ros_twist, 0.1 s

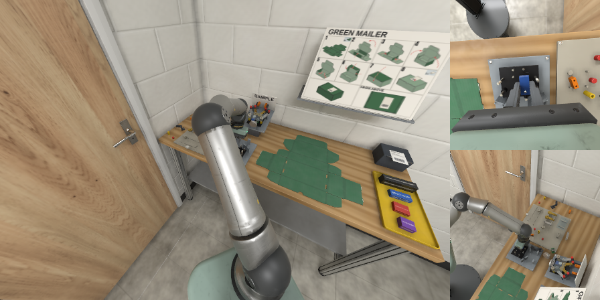R 574 -152 60, -9 11 -99, 75 66 0, 19. Base. Head -21 44. Camera 10 120 627, 67 -26 -69, -36 -93 0

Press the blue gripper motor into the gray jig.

twist: {linear: {x: -0.002, y: 0.002, z: -0.015}, angular: {x: 0.00, y: 0.00, z: 0.00}}
gripper: {position: 0.000}
cmd_vel: {linear: {x: 0.000, y: 0.000}, angular: {z: 0.00}}
head: {pan: 0.00, tilt: 0.00}
